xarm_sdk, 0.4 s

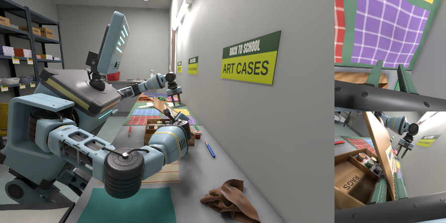R 512 75 148, -14 99 -5, 59 13 79, 17. L 535 530 143, 25 2 -97, 96 10 25, 34. Base. Camera 502 -790 398, -3 97 -23, 100 3 2
right.set_servo_cartesian([511.8, 75.0, 147.7, 93.9, -37.3, -174.4])
right.set_gripper_position(128)
left.set_servo_cartesian([535.3, 529.8, 143.5, 165.4, 0.2, 96.1])
left.set_gripper_position(261)
base.move(0.0, 0.0, 0.0)

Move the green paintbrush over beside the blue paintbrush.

right.set_servo_cartesian([508.7, 74.4, 144.2, 94.2, -35.1, -173.9])
right.set_gripper_position(126)
left.set_servo_cartesian([535.4, 529.7, 143.5, 165.4, 0.2, 96.1])
base.move(-0.1, 0.1, 0.0)
